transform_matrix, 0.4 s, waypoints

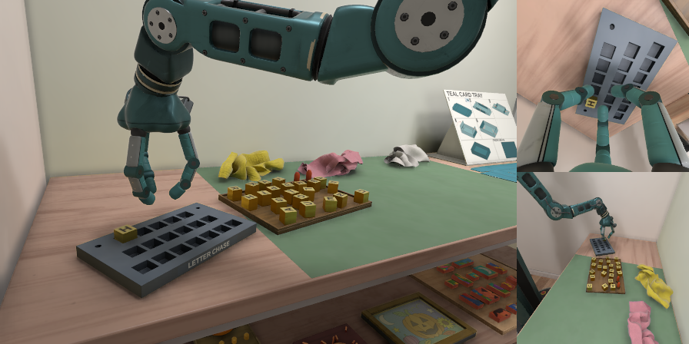R 534 171 83, -1 -1 -100, -100 6 1, 32, tips 0 -25 153, 21 12 153, -21 12 152. Camera 109 419 248, 64 -72 -26, -73 -68 6
matrix: -0.059 -0.998 -0.012 0.534 -0.998 0.059 -0.010 0.171 0.010 0.012 -1.000 0.083; gripper: 0.032; thumb: 0.000 -0.025 0.153; index: 0.021 0.012 0.153; middle: -0.021 0.012 0.152

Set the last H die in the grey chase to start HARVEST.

matrix: -0.370 -0.929 -0.006 0.526 -0.929 0.370 -0.001 0.064 0.003 0.005 -1.000 0.087; index: 0.020 0.012 0.153; middle: -0.021 0.013 0.152
